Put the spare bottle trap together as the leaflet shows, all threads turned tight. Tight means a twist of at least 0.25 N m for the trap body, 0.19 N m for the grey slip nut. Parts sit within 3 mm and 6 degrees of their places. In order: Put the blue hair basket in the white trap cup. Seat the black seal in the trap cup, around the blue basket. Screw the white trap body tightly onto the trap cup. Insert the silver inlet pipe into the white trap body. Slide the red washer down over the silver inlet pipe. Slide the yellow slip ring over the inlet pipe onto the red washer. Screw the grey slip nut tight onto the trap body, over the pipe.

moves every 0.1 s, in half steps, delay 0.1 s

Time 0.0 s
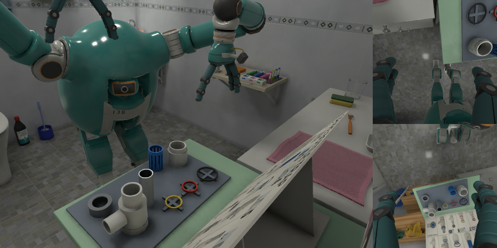C528 R434523407500600499580500560126t500425646i512574647m488574647e365491401 L523564430500600501420501440126t500575645i512426647m488426647e557519494

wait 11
R497500497
R494498492501500498500
R491496487499502496500
R486494483500502494500e478506504
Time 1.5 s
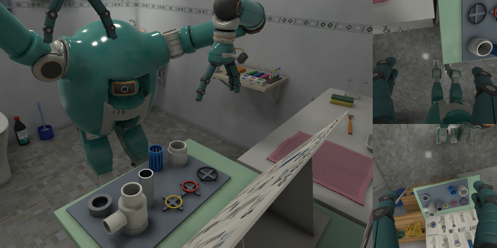C528 R433523406501600499580499560126t500425646i512574647m488574647e365492401 L523564430500600501420501440126t500575645i512426647m488426647e557519494

R483494480500502492500e471506506
R480494475499502489500e468512503
R476496470499502489500e464516502
R473496467502502488500e461522499
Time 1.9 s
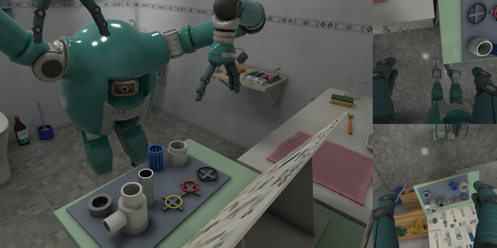C528 R430522402508600499581494559126t500425646i512574647m488574647e359494402 L523564430500600501420500440126t500575645i512426647m488426647e557519494

R471498464502500486500e459526498
R469502464502500486500e457530495
R470504462503498484500e458536494
R470508460503496482500e459542490
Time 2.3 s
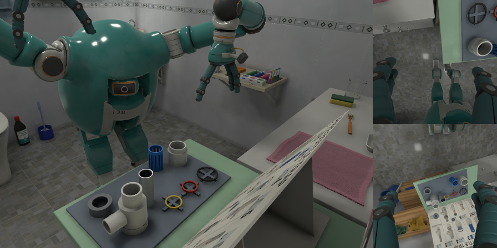C528 R424522394518598501579485559126t500425646i512574647m488574647e350499401 L523564430500600501420500440126t500575645i512426647m488426647e557519494

R472512460503494482500e463548485
R478518462505492483500e468550480
R484524462505488483500e473554477
R492528464506484481500e481558473
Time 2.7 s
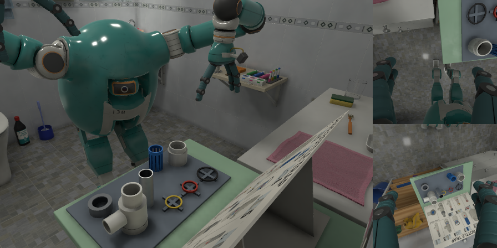C528 R419525386531595506573472562126t500425646i512574647m488574647e342510398 L523564430500600500420500440126t500575645i512426647m488426647e557519494

R501532469508482481500e491560468
R513534472507480483500e501560463
R523538478505476485500e512558460
R536538486503472484500e521556458
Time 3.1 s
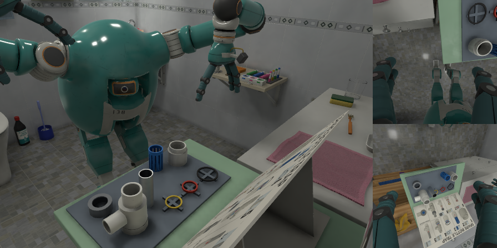C528 R421532379542589517558459570126t500425646i512574647m488574647e339523391 L523564430500600501420501440126t500575645i512426647m488426647e557519494

R546538493502468486500e532550455
R554536500502466488500e543542455
R563536506499464489500e554538454
R569538513496462493500e561530456
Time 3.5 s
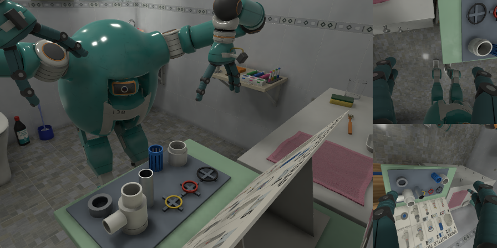C528 R431540379545585529535454581126t500425646i512574647m488574647e346534381 L523564430500600501420501440126t500575645i512426647m488426647e557519494

R571540515490460497500e568516460
R570542517487462500500e571508465
R567542520484462504500e571502471
R564542524482462505500e572494476 Le500500500
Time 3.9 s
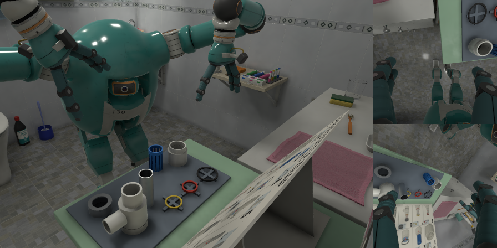C528 R447549383536587535508460591126t500425646i512574647m488574647e361538372 L523564430500600501420501440126t500575645i512426647m488426647e557519494

R561540527482464505500e572488482
R558534528479464506500e569482485 Le500502500
R552530528479464506500e567476491
R546528527479466508500e566474495
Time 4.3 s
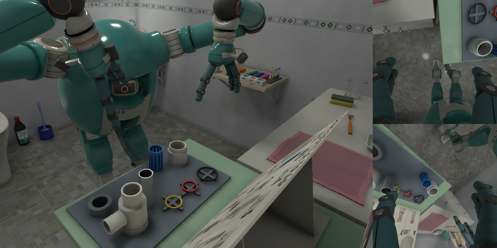C528 R459557388522593530483474595126t500425646i512574647m488574647e377536368 L523564430500600501420501440126t500575645i512426647m488426647e557519494

R539526524479470508500e559474499
R533524521479472508500e553468504
R530522519479474508500e551472505
R524514516479476506500e544472507
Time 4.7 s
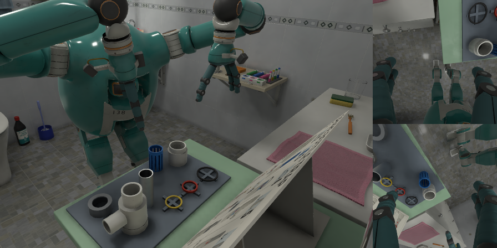C528 R467563393510598518463487592126t500425646i512574647m488574647e390530367 L523564430500600501420501440126t500575645i512426647m488426647e557519494

R519516512483478507500e537472509
R516512509486482506500e533474510
R514508508486484504500e527480508
R509508505488488505500e519486506
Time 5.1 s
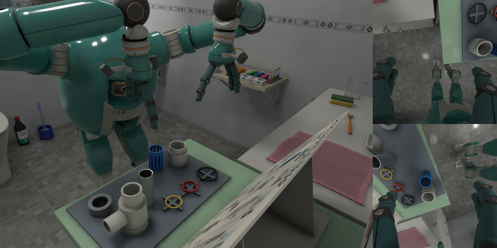C528 R471565395503600506450496586126t500425646i512574647m488574647e399524369 L523564430500600501420501440126t500575645i512426647m488426647e557519494

R507506504491492503500e517484507
R504504501495494503500
R502502501498496501500
R500500500
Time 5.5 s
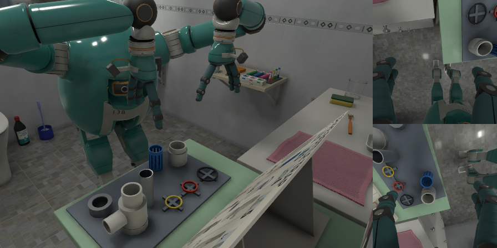C528 R472567396500600500444500583126t500425646i512574647m488574647e402521370 L523564430500600501420501440126t500575645i512426647m488426647e557519494

hold
hold
hold
R500498500 Lt500493500i500507500m500507500
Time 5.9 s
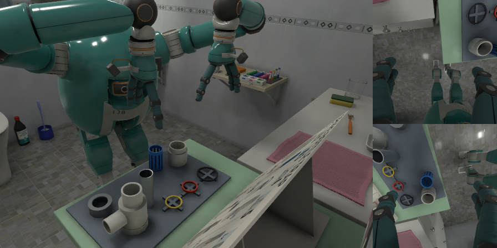C528 R472567396500600500444500583126t500425646i512574647m488574647e402521370 L523564430500600501420501440126t500575645i512426647m488426647e557519494

R500496500t500502500i500499500m500499500 L498500499t500488500i500512500m500512500
R500496500t500507503i500495502m500495502 Lt500488500i500512500m500512500
R502496501500498500500t500503500i500497500m500497500 L498500499t500490500i500511500m500511500
R502498499500496500500t500504501i500497501m500497501 L498500499498504499500t500493500i500511500m500511500
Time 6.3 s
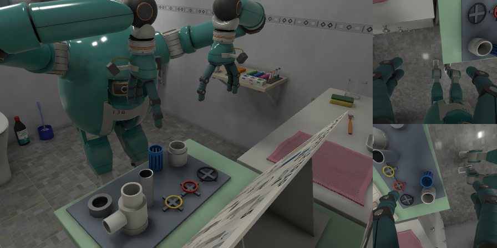C528 R472566396500600500444500583126t500429647i512571647m488571647e402521370 L523564430500600501420501440108t500563646i512438647m488438647e557519494

R502502499500496500500t500512503i500491503m500491503 L496500499496508499500t500495500i500511500m500511500
R503508497500496500500t500502499i500497499m500497499 L496500499492512500500t500495500i500511500m500511500
R505514497500494500500t500500498i500494498m500494498 L494500498488518498500t500494500i500510500m500510500
R505518497500494500500t500497497i500502498m500502498 L494502498485524500500t500493500i500504500m500504500
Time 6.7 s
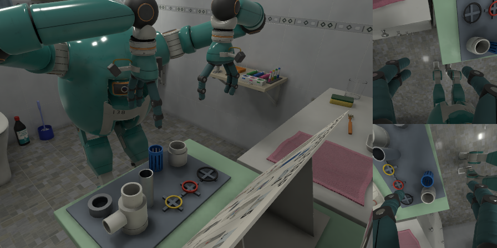C528 R473567395500600500441500581112t500435648i512565649m488565649e403521370 L522564430501600496416498446088t500556646i512451647m488451647e557519495

R505520497500494500500t500501499i500499499m500499499 L494502498484528499500t500492500i500504500m500504500
R507522496500494500500t500503499i500496499m500496499 L494502498481530501500t500497500i500500499m500500499
R507524496500494500500t500505500i500494500m500494500 L492504498479530500500t500494500i500508499m500508499
R507526496500494500500t500504500 L492506498479528502500t500499500i500501500m500501500
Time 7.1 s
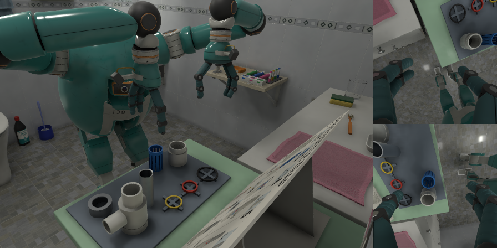C528 R474571395500600500438500578109t500436646i512562647m488562647e404524370 L521565429499599483407493465077t500549646i512455647m488455647e559521500

R507528496500494500500t500507500i500495500m500495500 L492506498479526502500t500496499
R507530496498494499500t500508500 L492506498479526502500t500489499i500507500m500507500
R507530496500494500500t500509500i500496500m500496500 L490508499480524502500t500498500i500499500m500499500
R508530494500494500500i500495500m500495500 L490510497480522502500
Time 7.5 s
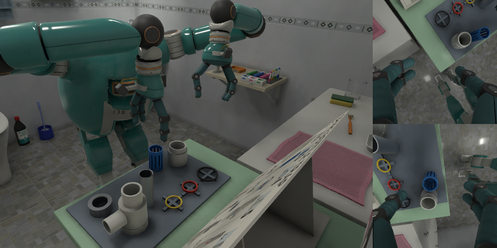C528 R476577394500600500434500575096t500443646i512556647m488556647e405527369 L519566428493595468402488486065t500542645i512460647m488460647e562524507

R508530494500494500500i500495500m500495500 L491510495480522504500t500504500
R507528496500494500500t500505500i500495500m500495500 L489510497480522504500e505510537
R507526498501494498500t500503500i500495500m500495500 L489510497480520504500
R505524497501494498500t500506500i500495500m500495500 L490512497480518504500
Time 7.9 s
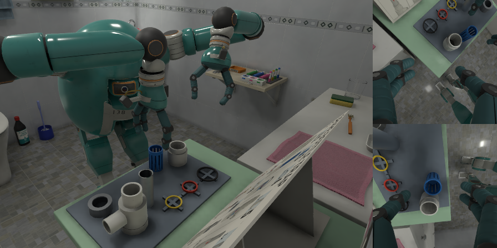C528 R478584393500600500431500572085t500449646i512551647m488551647e407530368 L516568427484589457401485504071t500545646i512457647m488457647e563527514

R503522497500494500500t500504500i500495500m500495500 L490514497480518504500
R505520497498494499500t500507496i500495500m500495500 L490512497479516506500
R502518499500494500500t500507493i500495498m500495498 L490512497479514506500
R501512498500494500500t500506493i500495497m500495497 L489512497480514504500
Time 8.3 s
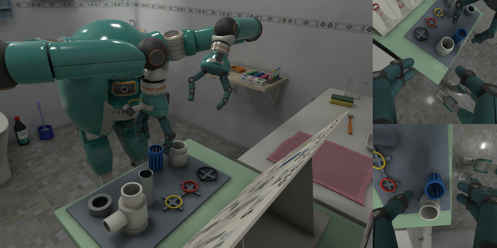C528 R479588392500600500427500569073t500456644i512546647m488546647e407533368 L514571426475581446403483519071t500545645i512457647m488457647e564530521

R501508498500496500500t500505493i500492490m500492490 L491512495482512505500
R502506501500496500500t500504494i500489485m500489485 L492512498484508506500
R500506500i500495492m500495492 L494508498488506505500
Ri500496493m500496493 L496504499493504502500
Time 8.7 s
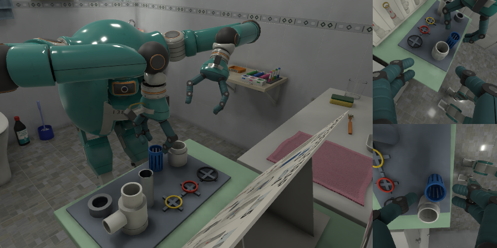C528 R479590392500600500425500566054t500463635i512534635m488534635e407534368 L512573425468572439406482529071t500545645i512457647m488457647e564533527

Rt500501499
Ri500498497m500498497
Rt500502497
Rt500504497i500499499m500499499
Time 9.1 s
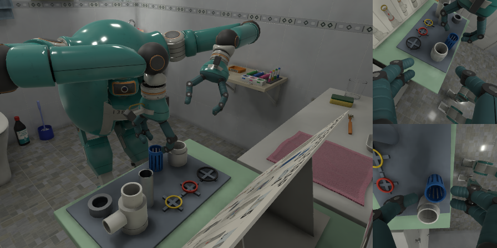C528 R479590392500600500425500566050t500464633i512532631m488532631e407534368 L511573425467571438406483530071t500545645i512457647m488457647e564533528

R501504502t500505499i500496499m500496499
R501510502t500500499i500501500m500501500
R501518502t500500499i500501501m500501501
R501524502
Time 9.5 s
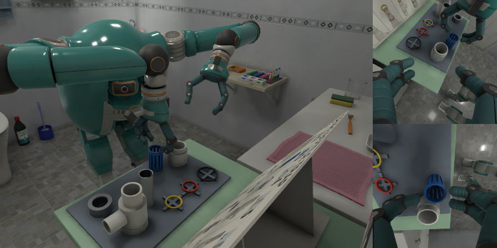C528 R479592392500600500425500566045t500468631i512530630m488530630e408535368 L511573425467571438406482530071t500545645i512457647m488457647e564533528

R502522501t500500499i500501500m500501500e502502501
R500516500500502500500t500503499i500496500m500496500
R500508500t500511500i500489500m500489500
Rt500510500
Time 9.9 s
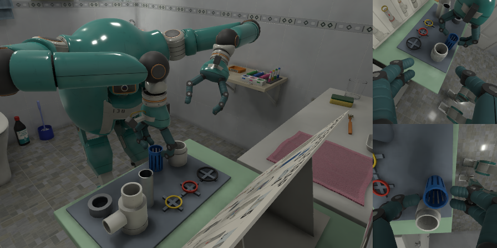C528 R479596392500600500426500567044t500469630i512530631m488530631e408536368 L511573425467571438406483530071t500545645i512457647m488457647e564532528

Rt500505500i500495500m500495500
R500498500500498500500t500498499i500499499m500499499
Rt500501497i500498498m500497498
Rt500504497i500496498m500496498
